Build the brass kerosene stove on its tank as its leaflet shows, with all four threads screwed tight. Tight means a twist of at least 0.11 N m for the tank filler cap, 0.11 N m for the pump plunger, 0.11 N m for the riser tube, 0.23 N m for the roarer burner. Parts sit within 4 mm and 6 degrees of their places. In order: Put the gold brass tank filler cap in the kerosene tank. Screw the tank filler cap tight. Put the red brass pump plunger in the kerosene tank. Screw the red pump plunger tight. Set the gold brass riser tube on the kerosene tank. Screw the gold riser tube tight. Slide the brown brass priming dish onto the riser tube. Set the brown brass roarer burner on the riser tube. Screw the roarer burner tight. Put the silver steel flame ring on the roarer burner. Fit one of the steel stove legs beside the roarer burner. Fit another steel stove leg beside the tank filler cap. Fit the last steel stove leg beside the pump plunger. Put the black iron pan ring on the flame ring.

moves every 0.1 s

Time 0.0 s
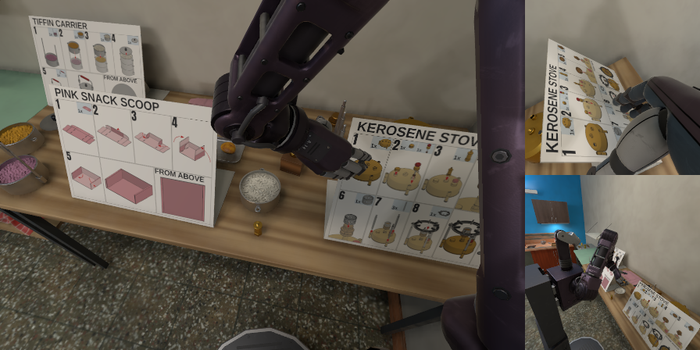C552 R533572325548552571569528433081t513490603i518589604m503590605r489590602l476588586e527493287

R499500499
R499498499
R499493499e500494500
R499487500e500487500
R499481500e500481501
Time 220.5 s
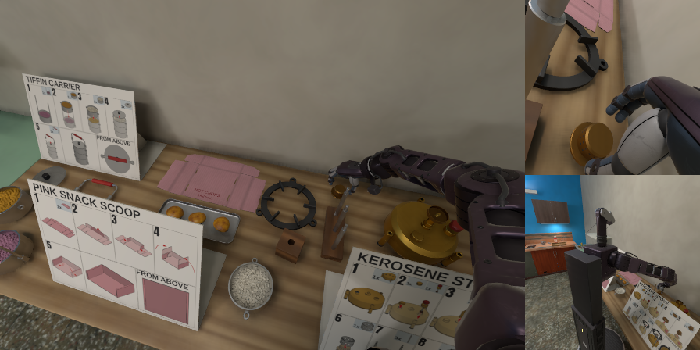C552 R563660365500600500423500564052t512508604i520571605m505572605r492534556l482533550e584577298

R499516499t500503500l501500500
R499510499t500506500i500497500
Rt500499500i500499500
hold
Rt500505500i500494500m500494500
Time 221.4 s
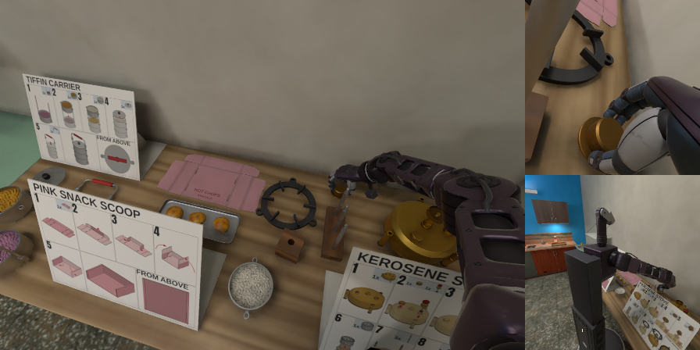C552 R563664365500600500423500564035t513516605i520563605m505564605r492534555l483533550e581581298

Rt501515497i499493499m500494498
Rr500500498l500500498
Rt501513497i500491498m500493498r500500498l500500498
Rr500500498
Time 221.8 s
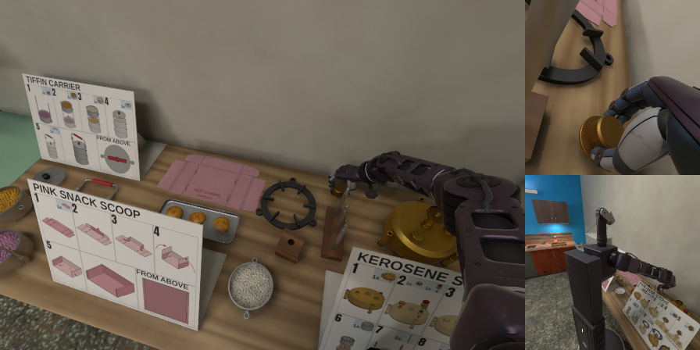C552 R563664365500600500423500564030t513520604i520562605m505562604r492534553l482533547e581581298

Rr500500498l501500498
Ri499492499m500494499r500500498
hold
Rt501514497r500500498l500500498
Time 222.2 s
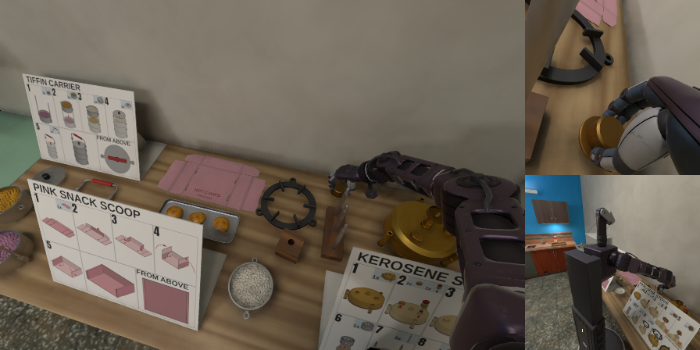C552 R563664365500600500423500564029t513519604i520561605m505561605r492534550l483533545e581581298

R500498499
R500490498
R502481496r500501499l500501499
R509472489500501499500
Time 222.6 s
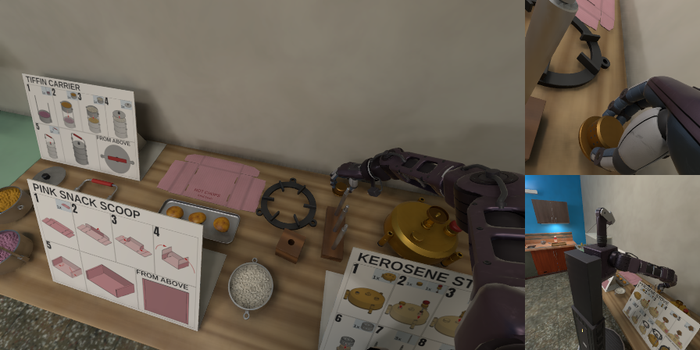C552 R563659364500600500423500564029t513520604i520561605m505562605r492534549l482534544e584578297

R517467482500501498500
R525470474r499501499l500501499
R529476470499500499500
R531481470
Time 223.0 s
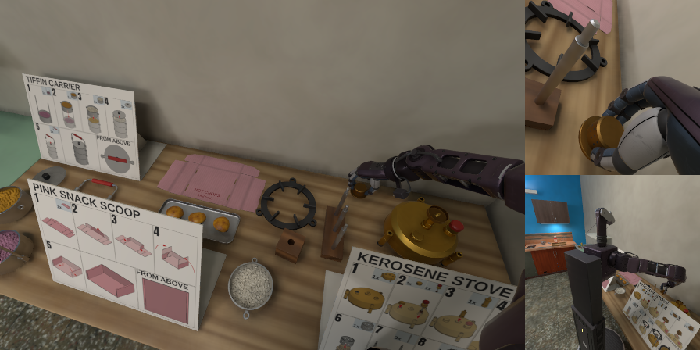C552 R574648354503600500424502564029t513520604i520561605m505561605r491535548l482535543e598566289

R530484472
R525488477
R518491484
R509495491
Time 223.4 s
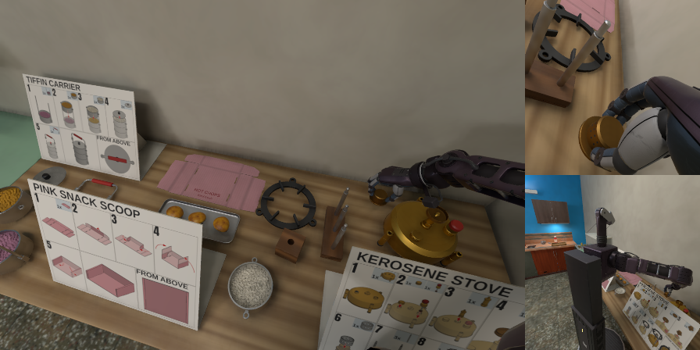C552 R584644346502600499424502564029t513520604i520561605m505561605r491535548l482535543e605562280

hold
hold
hold
R498497500
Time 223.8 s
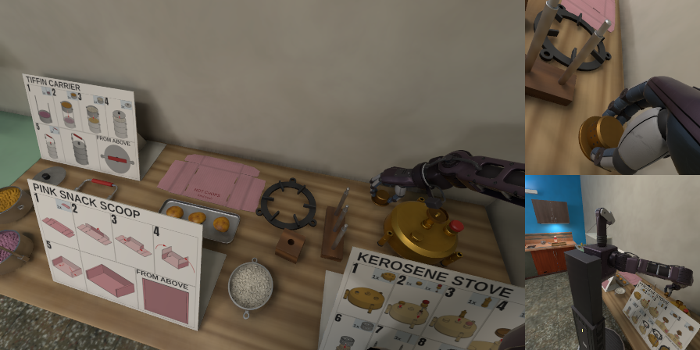C552 R584644345502600499423502564029t513520604i520561605m505561605r491535548l482535543e606561279

R499492499e500495499
R499485499e500487499
R499478499e500480499
R498472500e501475499
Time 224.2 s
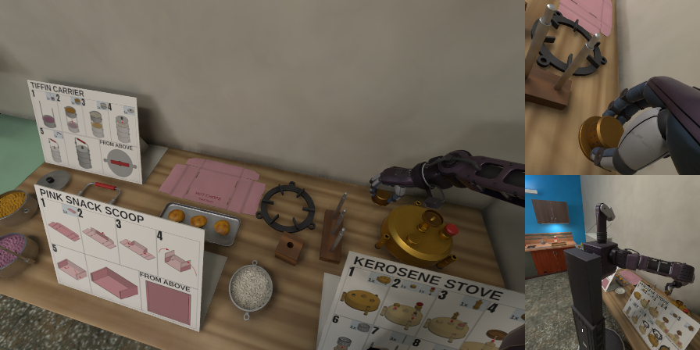C552 R584644346502600499423502564029t513520604i520561605m505561605r491535548l482535543e606563278

R499472499e502476498
R499478499e501481498
R499479499e500481499
R499478499e500479500
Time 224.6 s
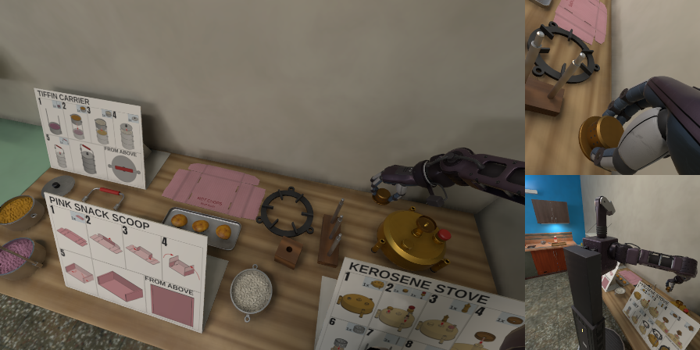C552 R584642346502600499423502564029t513520604i520561605m505561605r491535548l482535543e606562278

R499479499e500479500
R499480499e500482499
R499478499e500480500
R499477499e500479500
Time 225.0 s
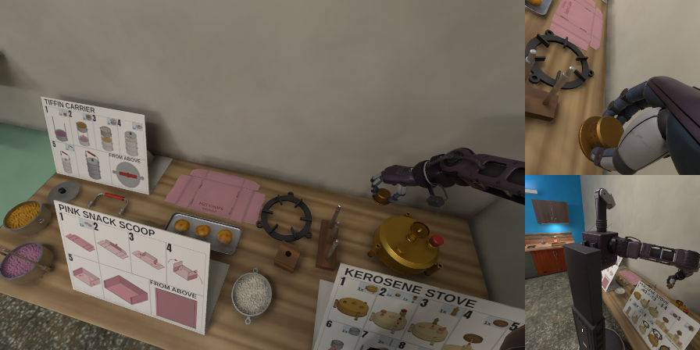C552 R584642345502600499423502564029t513520604i520561605m505561605r491535548l482535543e606562278

R498477499e500478500
R498479499e499480501
R499485499e498483502
Re499493501
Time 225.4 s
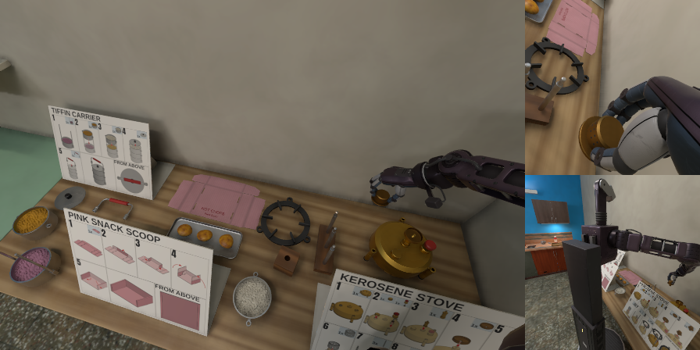C552 R584644345502600499423502564029t513520604i520561605m505561605r491535548l482535543e606563278

hold
R498499500500500499500
hold
R498498499
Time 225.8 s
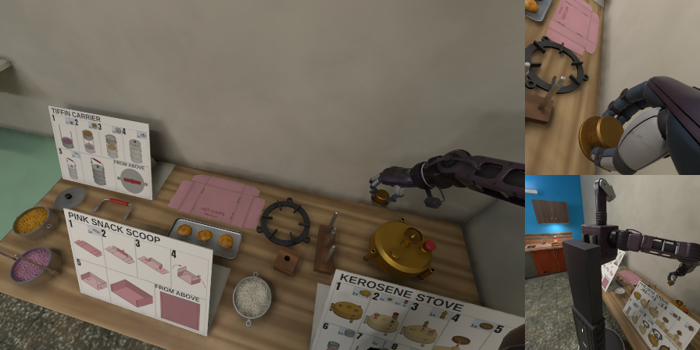C552 R584644346503600499424503564029t513520604i520561605m505561605r491535548l482535543e606562279

R499497497
R504492491501499499500
R510486483502497497500
R521486471503496496500
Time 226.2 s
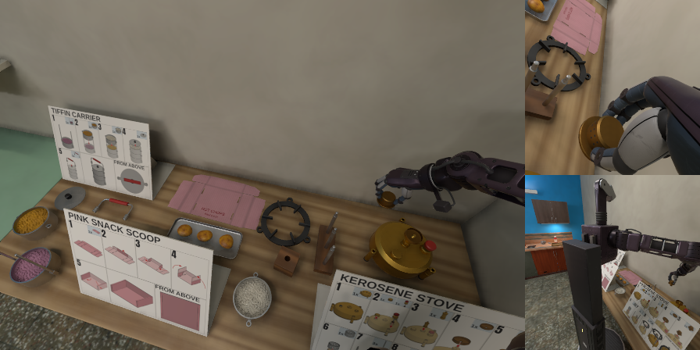C552 R587641341506600501422504562029t513520604i520561605m505561605r491535548l482535543e608560274

R530490462503496496500
R538496464502497498500
R541503473
R539518484499501503500
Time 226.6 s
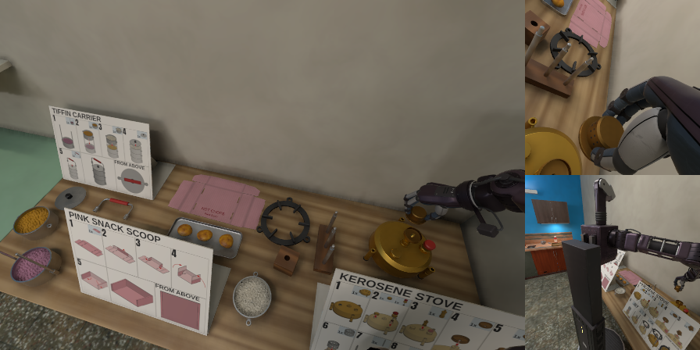C552 R603641329508600504420504560029t513520604i520561605m505561605r491535548l482535543e614558262

R532530492497503506500
R520533496497504506500
R508527499498503504500
R501516499499502502500
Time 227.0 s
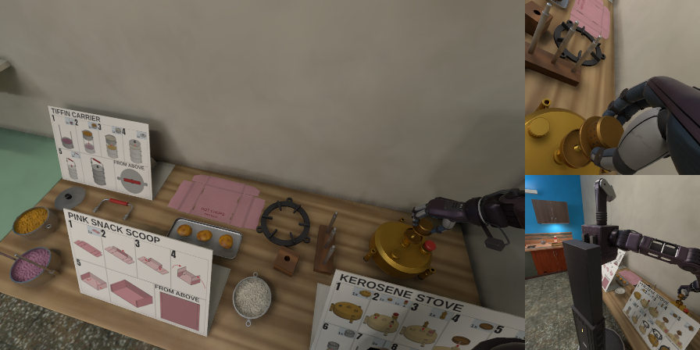C552 R611653327500600500423500563029t513520604i520561605m505561605r491535548l482535543e610565268

hold
hold
hold
R499499499
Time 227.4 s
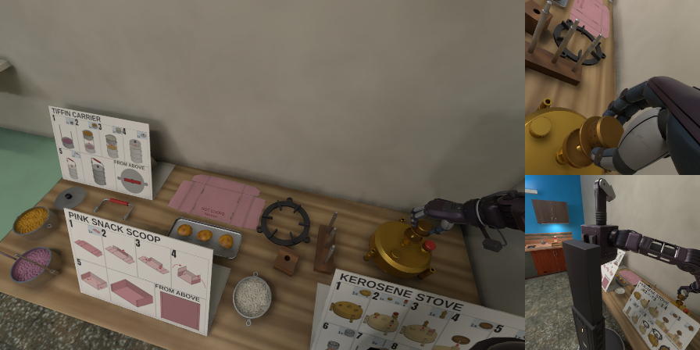C552 R611654327500600500423500564029t513520604i520561605m505561605r491535548l482535543e610567269

R499501500
R498503500
R498505500t502514496i498492498r500501499
R498505500
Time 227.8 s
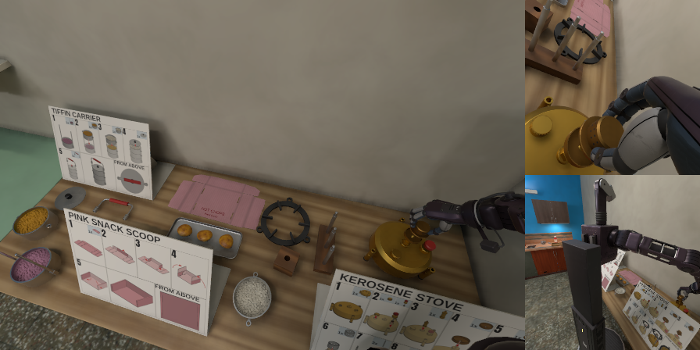C552 R611656327500600500423500564029t513520604i520561605m505561605r491536547l482535543e609568270

R498505500
R498504499
R499504499
R499505499
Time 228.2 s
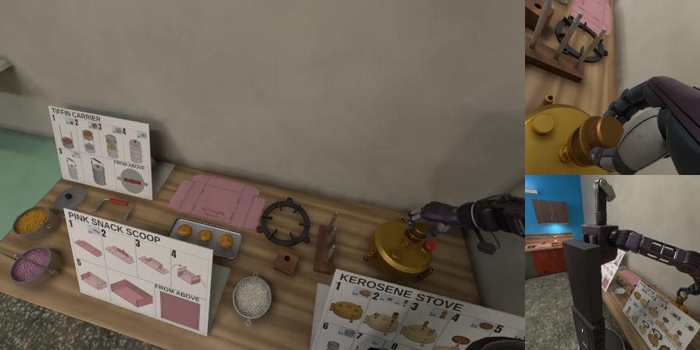C552 R611658327500600500423500564029t513520604i519562605m505561605r491536547l482535542e608570271

R499505500
R499498499
R499498500
hold
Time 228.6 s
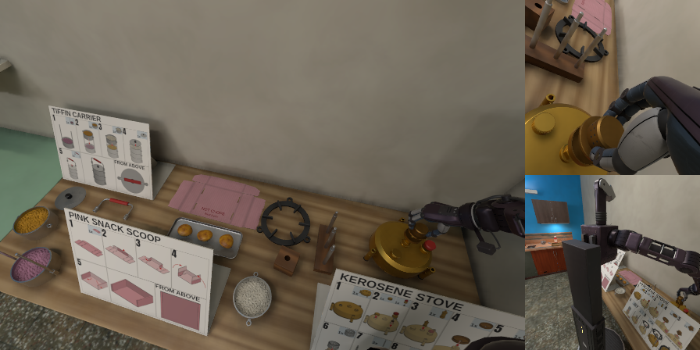C552 R611658327500600500423500564029t514519604i519562605m505561605r491536547l482535542e608570271

hold
hold
Rt500514497
R498498500
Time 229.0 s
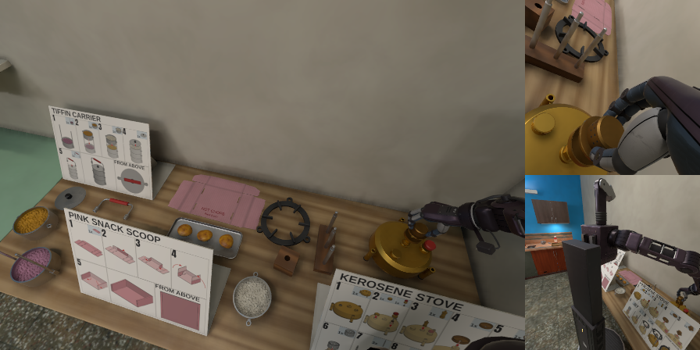C552 R611658327500600500423500564029t513519604i519561605m505561605r491536547l482535542e608570271

R499494500
R499491499
R499492499
hold
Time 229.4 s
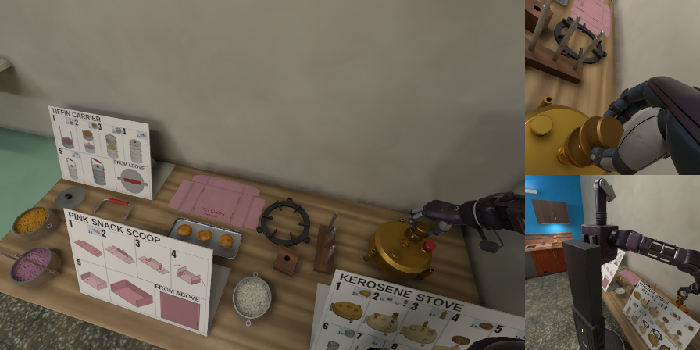C552 R611656327500600500423500564029t513519604i519561605m505561605r491536547l482535542e609568270

hold
hold
R498500500
R498502500
R498504500
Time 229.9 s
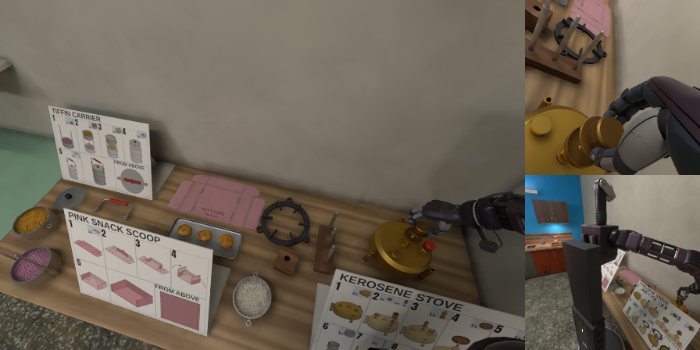C552 R610656327500600500423500564029t513519604i519561605m505561605r491536547l482535542e609569270

R499505500
R499504500
R499504499
R498504499
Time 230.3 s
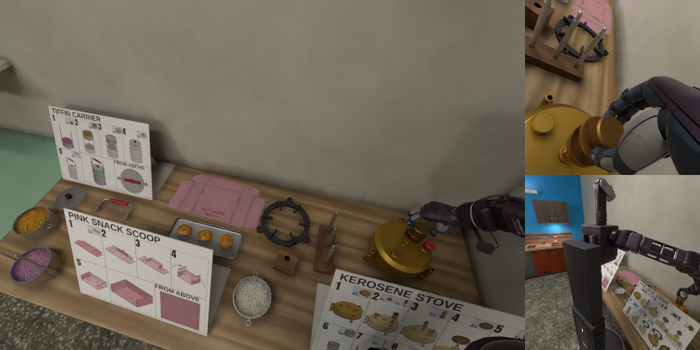C552 R611659327500600500423500564029t513519604i519561605m505561605r491536547l482535542e608570271

hold
hold
R498499500500507500500t500515496i500494499
R498499501500517500500
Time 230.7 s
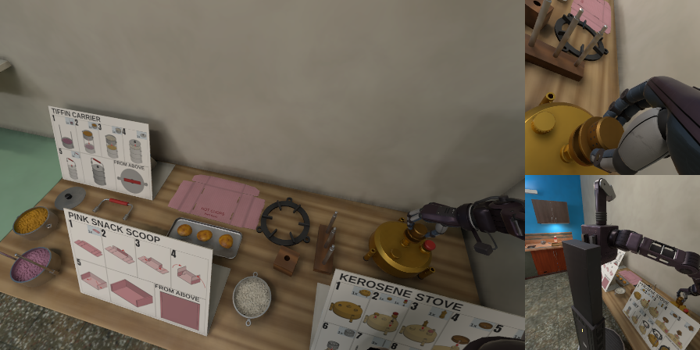C552 R610660327500600500425500566030t512518604i519560605m505560605r491536547l482535542e608571271

R498499501500534500500
R498499501500549500500
R498499501500556500500
R498499502500557500500t503516496
